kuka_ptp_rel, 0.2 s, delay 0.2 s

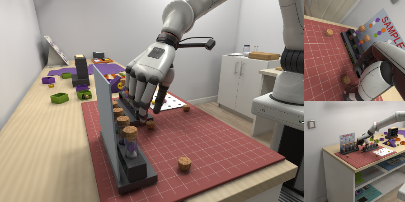R joints 15 24 94 27 37 -81, 738 -109 61, 10 -14 -98, 89 45 2, 33, tips 21 29 176, 21 104 178, 9 62 105, -14 57 94, -30 56 85. Torso joints 427. Camera 1007 302 277, -52 -78 -35, -83 56 -2

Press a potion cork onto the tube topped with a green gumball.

PTP_REL {A1 0.01, A2 0.93, A3 0.47, A4 1.80, A5 -1.28, A6 -1.36}
GRIP(21.5)
SET_thumb({thumb_x 0.1, thumb_y 2.7, thumb_z 0.0})
SET_index({index_x 0.2, index_y -4.2, index_z -0.9})
